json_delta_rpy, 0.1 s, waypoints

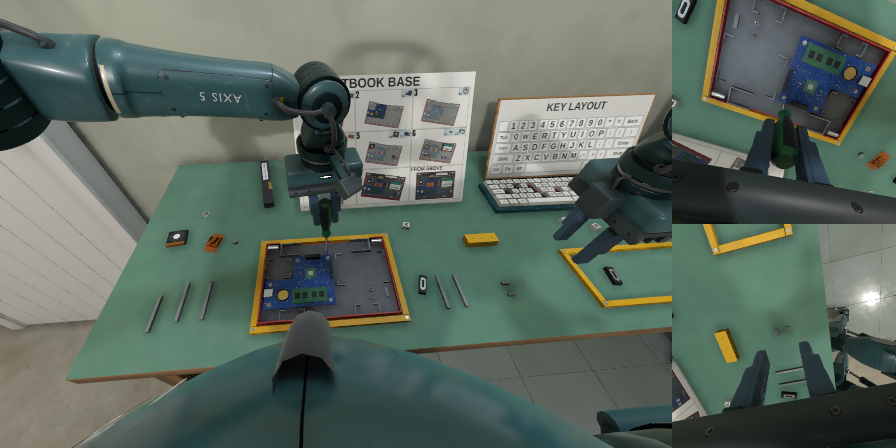R 325 -393 975, 0 0 -100, -100 0 0, 34. L 435 -15 958, 1 0 -100, -12 99 0, 22. Base. Head -5 48. Camera 108 -7 1298, 67 -6 -74, -9 -100 0

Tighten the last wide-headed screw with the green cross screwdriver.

{"right": {"position": {"x": -0.1, "y": 0.0, "z": 0.1}}, "left": {"position": {"x": -1.0, "y": 0.1, "z": 1.0}, "rotation": {"roll": -0.5, "pitch": 0.2, "yaw": 30.0}, "grip": 0.00}, "base": {"forward": 0.4, "left": 0.4, "turn_left": 0.0}, "head": {"pan": 0.6, "tilt": -0.2}}
